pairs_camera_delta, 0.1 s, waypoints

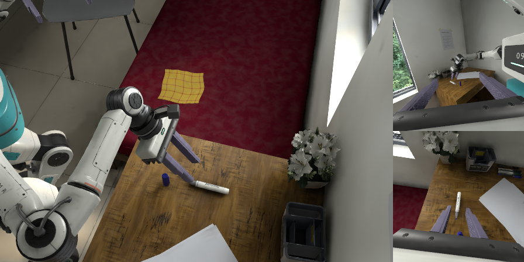R -15 95 929, 53 60 60, -28 79 -54, 45. L -354 -329 974, 56 72 -41, -83 46 -31, 128. Camera 908, -1 -57 -82

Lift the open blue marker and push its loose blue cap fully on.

R: position x=+5 y=+5 z=+8 rotation rx=-0.4 ry=+0.2 rz=+0.3 | L: position x=+0 y=+0 z=+0 rotation rx=+0.0 ry=+0.1 rz=+0.0
